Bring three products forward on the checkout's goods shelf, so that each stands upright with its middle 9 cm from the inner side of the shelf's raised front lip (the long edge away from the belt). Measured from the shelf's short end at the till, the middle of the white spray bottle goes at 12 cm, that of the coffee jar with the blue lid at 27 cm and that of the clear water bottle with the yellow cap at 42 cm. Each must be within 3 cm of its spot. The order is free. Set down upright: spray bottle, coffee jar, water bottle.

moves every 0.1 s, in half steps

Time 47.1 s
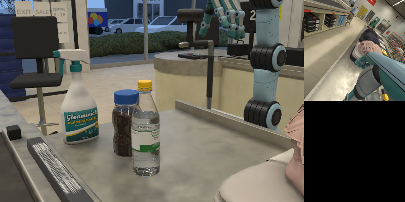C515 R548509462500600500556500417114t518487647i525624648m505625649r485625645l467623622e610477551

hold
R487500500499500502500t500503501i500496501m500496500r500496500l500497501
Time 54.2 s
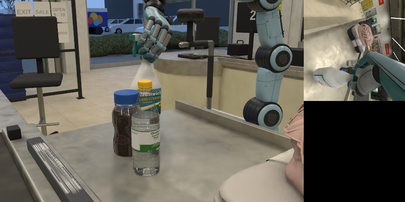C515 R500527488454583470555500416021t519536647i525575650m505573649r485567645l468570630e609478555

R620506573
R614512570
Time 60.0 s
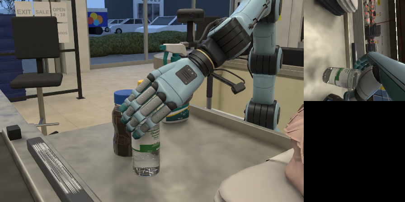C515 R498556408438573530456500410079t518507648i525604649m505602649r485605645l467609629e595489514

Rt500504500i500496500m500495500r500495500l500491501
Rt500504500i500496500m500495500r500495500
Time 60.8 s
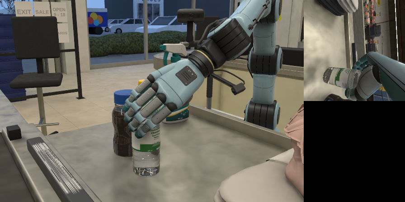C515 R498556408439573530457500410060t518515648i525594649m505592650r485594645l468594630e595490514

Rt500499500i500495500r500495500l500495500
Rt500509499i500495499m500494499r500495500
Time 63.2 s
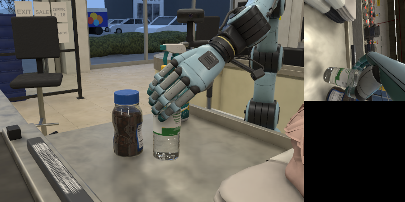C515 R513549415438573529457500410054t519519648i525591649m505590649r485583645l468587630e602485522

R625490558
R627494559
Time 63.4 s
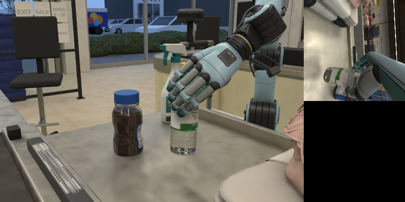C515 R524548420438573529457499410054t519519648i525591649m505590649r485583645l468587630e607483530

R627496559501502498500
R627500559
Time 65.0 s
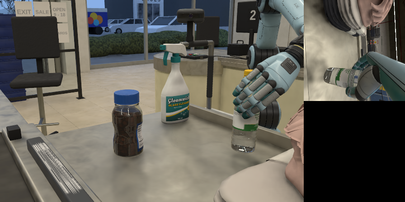C515 R564556438439573530456500410054t517519648i525591649m505591649r485584645l468587630e618480554

Rt500499500i501500500m500501500r500501500
Ri500501500l500501500
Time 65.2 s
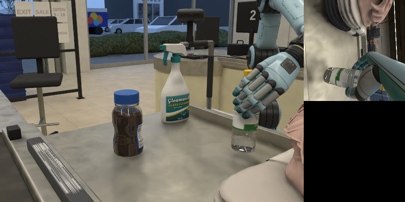C515 R564556438439573530456500410058t518517648i525592649m505592649r485584645l468587630e618480554

Rr500501500l500502500
Rt500501500i500501500m500501500r500501500
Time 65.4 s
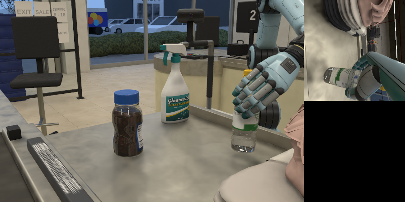C515 R564556438439573530456500410059t518516648i525593649m505593649r485585645l468587630e618480554

Rt500498500i500502500m500502500r500504500l500504500
Rt500494500i500506500m500506500r500509500l500509500
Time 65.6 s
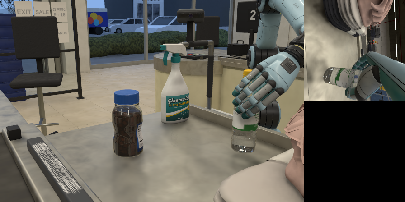C515 R564556438439573530456500410060t518516648i525594649m505594649r485586645l468589630e618480554

R500492500t500492500i500510500m500510500r500516500l500515500
R497470501t500491500i500511500m500512499r500516500l500515500
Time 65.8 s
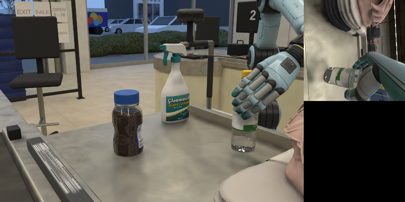C515 R564556438439573530456500410070t518511648i525600649m505599649r485595645l467598630e618480554

R487444500498500499500t500492500i500510500m500511500r500514500l500512499
R469418500497500496500t500491500i500509500m500509500r500511500l500508498
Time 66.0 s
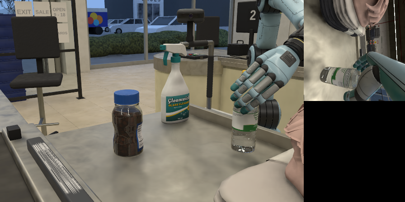C515 R563550438439574530456500410086t518505648i525608649m505608649r485607645l467609629e618480555

R445410498497500494500t500490500i500509500m500509500r500511500l500508497
R419414496497500492500t500489500i500510500m500509500r500511500l499509496
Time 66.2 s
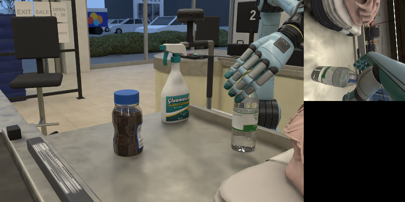C515 R559544438440575529456500410095t518500648i525613649m505612649r485612645l467612628e618479556

R396430496496500491500t500490499i500510499m500510500r500511500l499509496
R381450495495500488500t500493499m500507500l499507496
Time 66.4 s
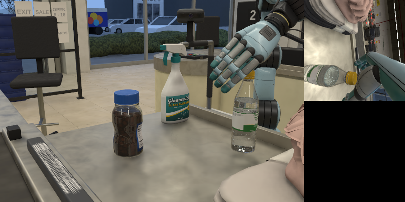C515 R548536438443577528456501410112t518492648i525621649m505620649r485621645l467618625e618479556

R374466496493500487500
R369482496493500487500
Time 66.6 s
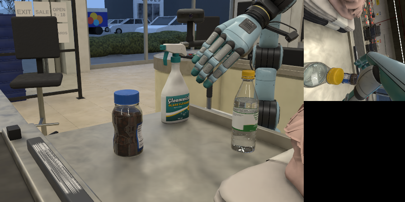C515 R537534437447581527456501410114t517489647i525623649m505622649r485623645l467618625e617478553

R367492496492500489500
R367500496492500489500
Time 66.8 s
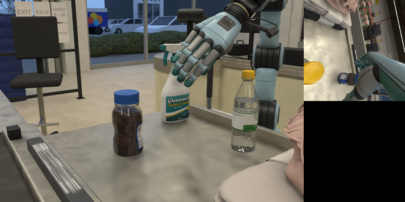C515 R526533437450583525456501410114t518489647i525623649m505622649r485623645l467618625e615478549

R367504496492500489500
R368504495492500489500
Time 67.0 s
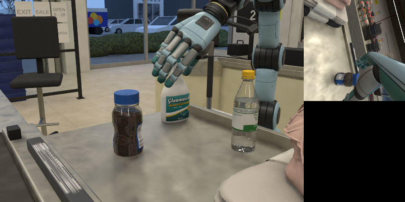C515 R514534436454586523456501410114t518489647i525623649m505622649r485623645l467617625e611479545

R368506495493500487500
R372506495492500489500
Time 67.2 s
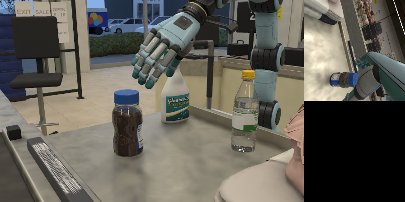C515 R503534436457588522456501410114t518489647i525623649m505622649r485623645l467617625e605480540

R382506498494500490500
R403504497495500493500
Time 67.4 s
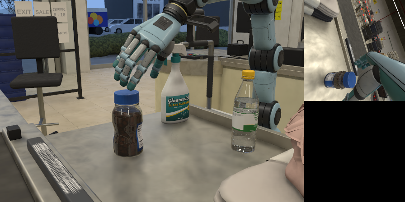C515 R493535436460590520456501410114t518489647i525623649m505622649r485623645l467617625e599481535

R428502499496500495500
R460500499
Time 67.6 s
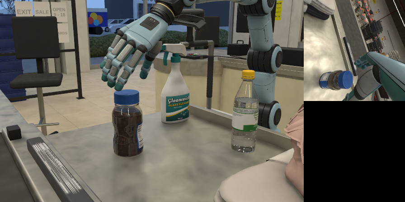C515 R488535435462590519456501410114t518489647i525623649m505622649r485623645l467617625e595482532

R484500501498500499500
hold
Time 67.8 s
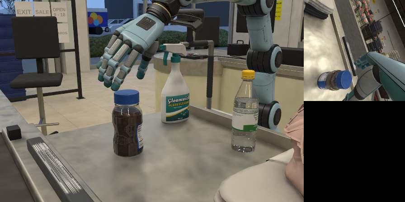C515 R486535435462591519456500410114t518489647i525623649m505622649r485623645l467617625e593483532

hold
hold
R500518500t500505501i500495501m500498500r500499499l500496502
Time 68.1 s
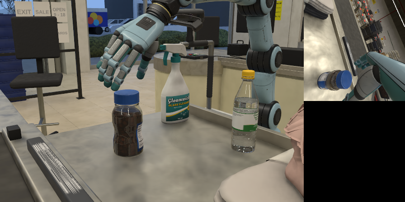C515 R486535435462591519456500410114t518489647i525623649m505622649r485623645l467617625e593483532

R500538500t500507501i500493501m500496500r500496499l500494503
R501566498m500495500r500496500
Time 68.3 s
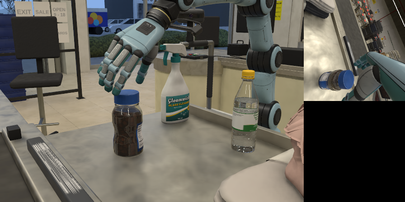C515 R486539435462591519456500410106t518495648i525617650m505620649r485620644l467613627e593483532

R502580501t500504500i500496500m500495500r500494500l500496502
R502588501t500503500i500496500m500495500r500494500l500496502
